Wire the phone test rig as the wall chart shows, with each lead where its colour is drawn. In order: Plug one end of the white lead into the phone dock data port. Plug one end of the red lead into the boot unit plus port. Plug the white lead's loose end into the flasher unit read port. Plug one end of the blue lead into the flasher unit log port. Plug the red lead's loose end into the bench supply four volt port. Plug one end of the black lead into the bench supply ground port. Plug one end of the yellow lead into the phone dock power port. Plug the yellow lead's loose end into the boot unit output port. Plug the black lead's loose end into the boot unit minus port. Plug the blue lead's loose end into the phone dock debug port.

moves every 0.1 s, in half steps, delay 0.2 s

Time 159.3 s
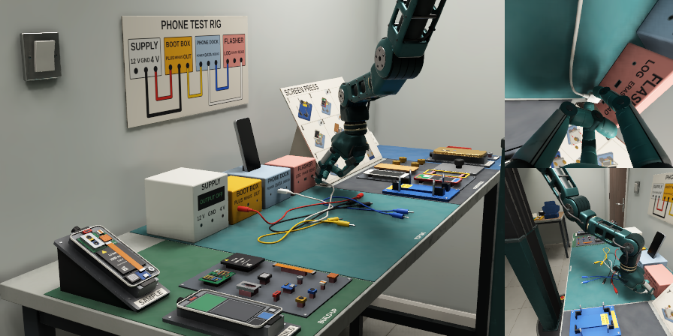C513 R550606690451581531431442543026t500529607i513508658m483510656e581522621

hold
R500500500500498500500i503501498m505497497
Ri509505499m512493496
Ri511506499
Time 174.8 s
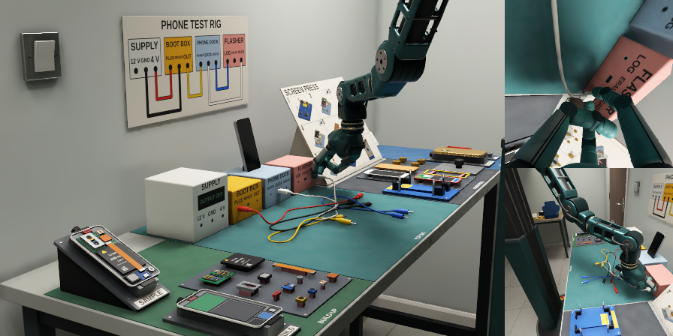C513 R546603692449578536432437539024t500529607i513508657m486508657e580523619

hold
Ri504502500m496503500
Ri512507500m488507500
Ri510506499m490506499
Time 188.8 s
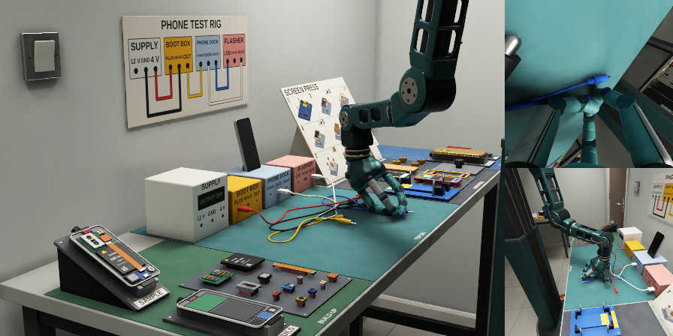C513 R583611624554571454554429454006t500508634i511506653m488507653e588536586

Rt500497498i484491491
hold
Rt500500504
Rt500501504
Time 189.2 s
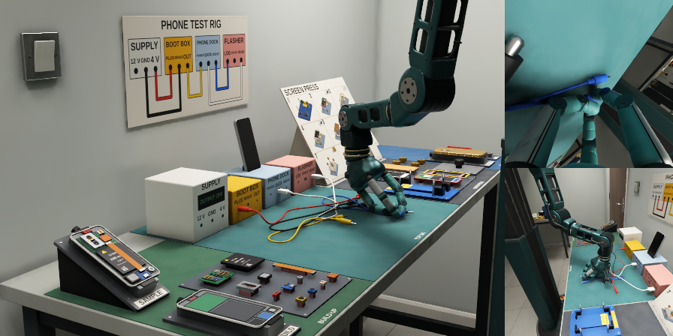C513 R583611624554571454554429454006t500508631i511506654m488507654e587536586

Rt500502502
Rt500513487
Rt500521477
Rt500519475
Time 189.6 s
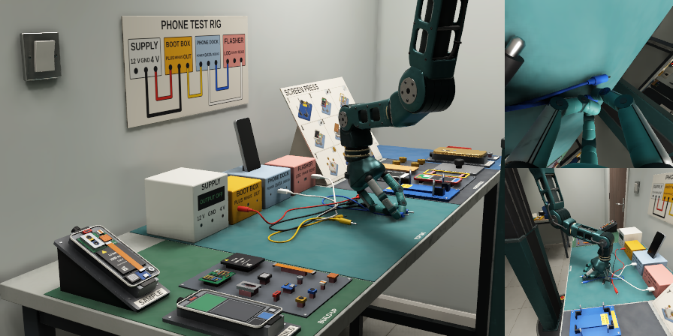C513 R583611624554571454554429454008t500510633i511506654m488507654e587536586

Rt500508485
Rt500501493
Rt500498499
hold
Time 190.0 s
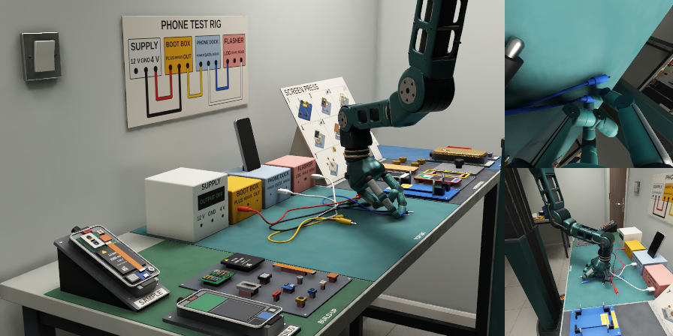C513 R583611624554570454553429454021t500531607i510506654m488507654e587535587

hold
hold
R500486498
R498464498502496502500
R494450504502486504500
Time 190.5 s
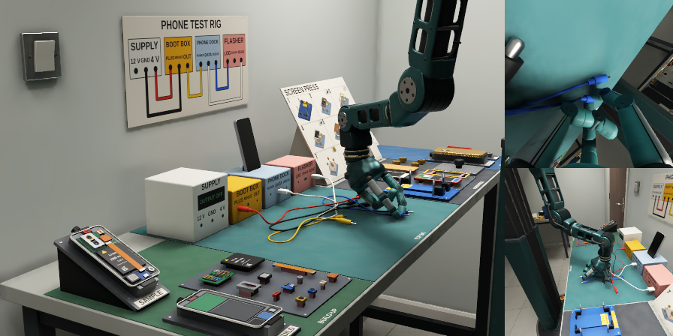C513 R583611624554570454553429455020t500529606i510506654m488507654e587535587

R489448511502472504500
R483462519502456502500
R478478528500444502500
R476486532498438502500
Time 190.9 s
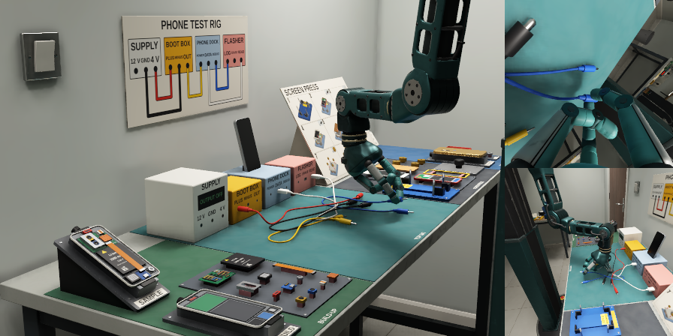C513 R581601626559572464561431461020t500529606i510506654m488507654e589536583

R476490532500436502500
R478490530500436502500
R480490530500436502500
R482492527498436502500
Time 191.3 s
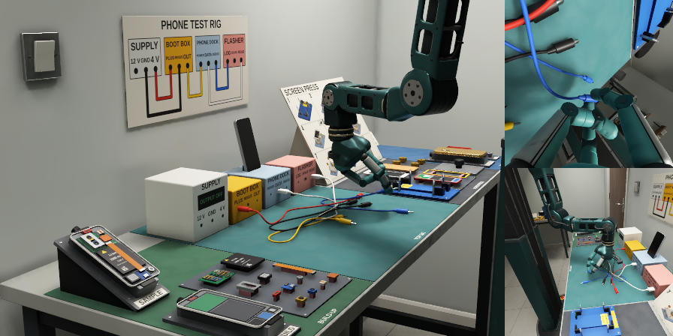C513 R577598633568573493573432493020t500529606i510506654m488507654e588536582

R482492527498436502500
R480494528500436502500
R480494528500436504500
R480496526498436502500
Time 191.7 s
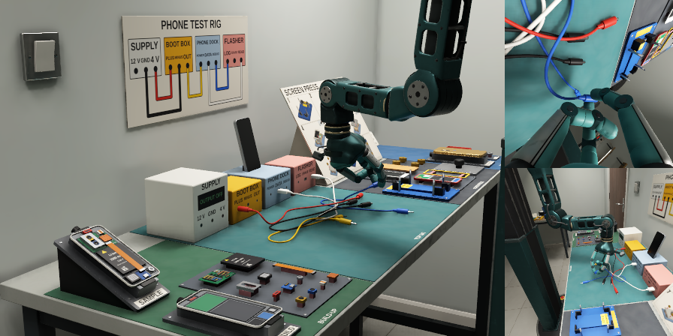C513 R572596640562574524569433528020t500529606i510506653m488507655e589536580

R480496526498436502500
R480498524498436502500
R480498524498436502500
R476498524498436500500
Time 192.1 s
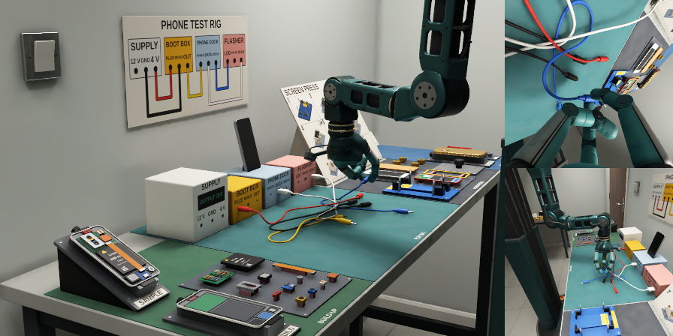C513 R567595647543576549550435557020t500529606i510506653m488507655e591536577

R476500524496436500500
R476502524496436500500
R474502524498436500500
R474504522498436500500
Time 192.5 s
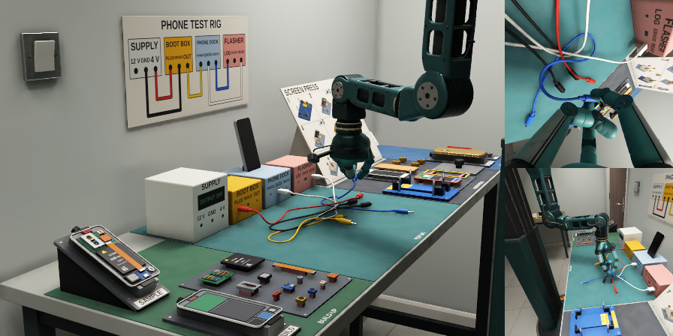C513 R562595652516577561519437575020t500529606i510506653m488507655e593537575

R472504524496436500500
R472504524496436498500
R470504524498436498500
R470506524498436498500
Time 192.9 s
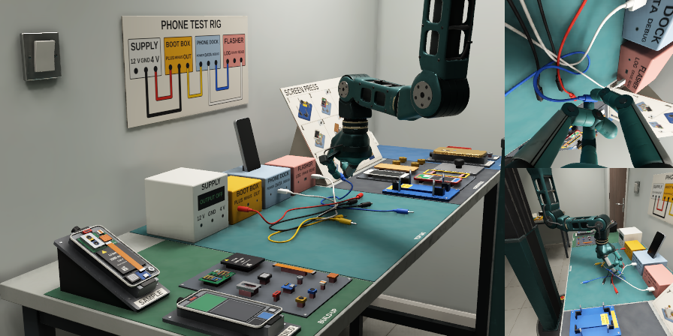C513 R555596657486579560483438577020t500529606i510506653m488507655e592536577

R470506526496434498500
R470506528496436498500
R468508527498440498500
R466518527500454498500
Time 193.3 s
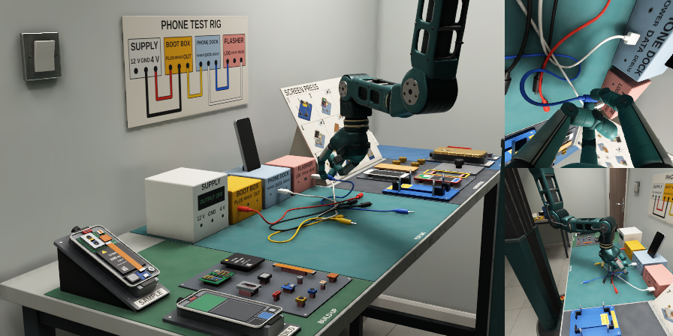C513 R548597662462580546449440562020t500529606i510506653m488507655e588536585

R466528525500468498500
R469534518
R475530514500496500500
R486518507
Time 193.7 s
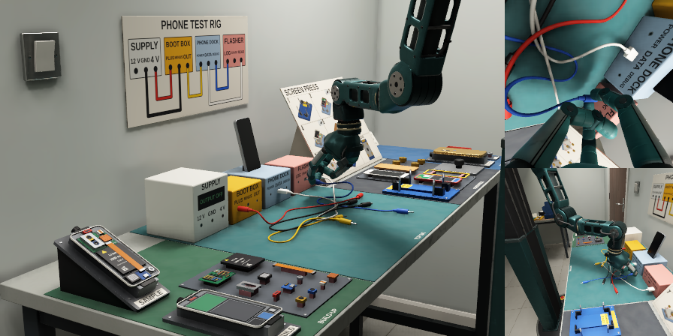C513 R541602667451581532432441544020t500529606i510506653m488507655e584533596

R496506502500500500500
hold
hold
R500496506495506492500
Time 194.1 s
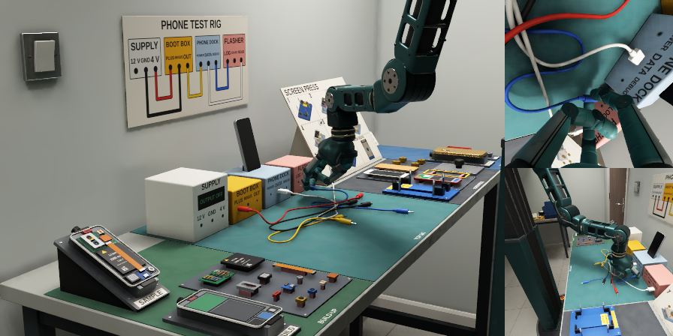C513 R538605668450581531431442543020t500529606i510506653m488507655e581532600

R501494514491512487500
R499492518489514483500
R499492518487514483500
R497494516491510487500
